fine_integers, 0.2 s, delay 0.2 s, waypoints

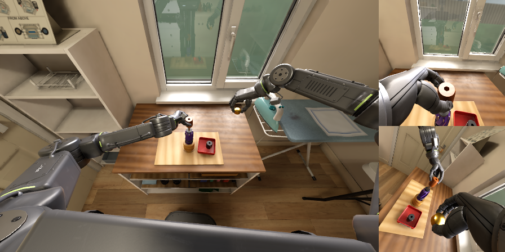R 557 -178 351, 0 1 -100, 26 97 1, 22, tips 13 21 104, 21 55 105, 5 56 105, -8 36 47, -18 35 42. L 537 46 275, 24 -64 -73, -92 -38 3, 31, tips 13 -16 105, 20 -59 106, 6 -59 105, -9 -36 47, -18 -36 43. Base. Head 5 52. Camera 130 5 761, 61 5 -79, 8 -100 0
55725,-17752,35074,-4122,-31131,-87,2164,1331,2107,10446,2105,5475,10550,490,5586,10490,-846,3612,4701,-1831,3527,4246,53684,4569,27511,21558,-14188,8251,3078,1307,-1572,10462,2037,-5922,10553,551,-5898,10463,-871,-3600,4703,-1838,-3551,4271,0,0,0,803,9061

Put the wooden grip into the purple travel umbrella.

55722,-17714,35087,-4057,-31167,21,675,1345,3607,10046,1922,4685,10341,477,4814,10224,-862,3590,4692,-1765,3435,4322,53618,4655,26309,21559,-14187,8251,1713,1448,-3518,9948,1828,-4746,10259,520,-5059,10179,-806,-3452,4758,-1804,-3551,4260,38,-76,-8,794,9061
